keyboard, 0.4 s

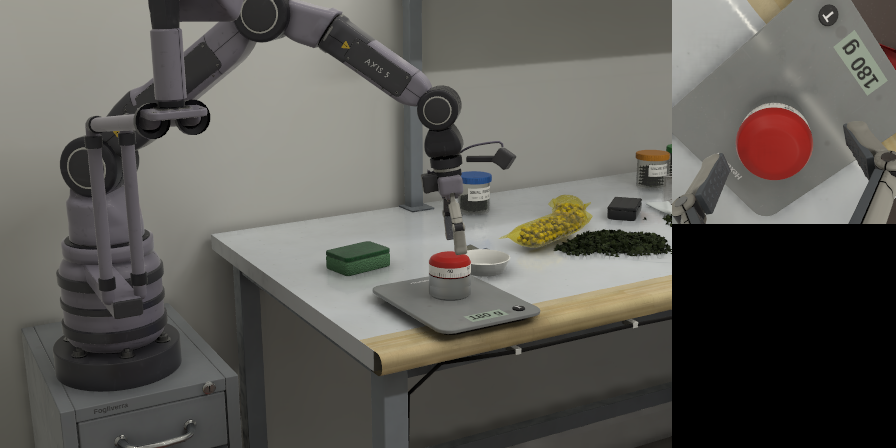R 164 389 1344, 12 99 -3, 3 -4 -100, 79. Camera 1240, -1 26 97, 100 3 0

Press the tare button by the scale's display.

> d43 f19 s48 k4 l12 x53
